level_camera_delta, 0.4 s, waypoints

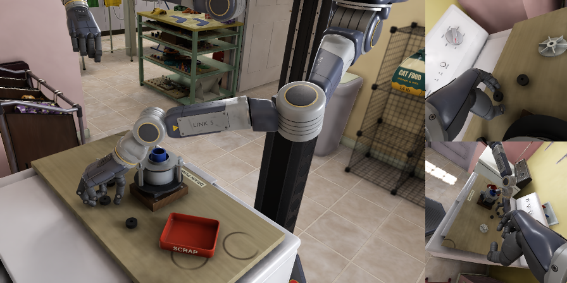R -312 294 927, 0 100 0, 53 0 -85, 16, tips 17 25 107, 17 68 108, 6 43 74, -10 40 66, -22 39 60. L -218 532 627, 0 100 0, 100 0 7, 38, tips 14 -21 124, 24 -73 125, 6 -73 125, -10 -42 59, -22 -41 52. Base. Camera 567, 4 49 87, 100 -7 0

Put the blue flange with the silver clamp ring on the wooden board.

R500500500500500500500t500499500i500500500m500500500r499500500l501500500 L500500500500500500518t501509500i500491500m500491500r499501505l500502507 B500500500
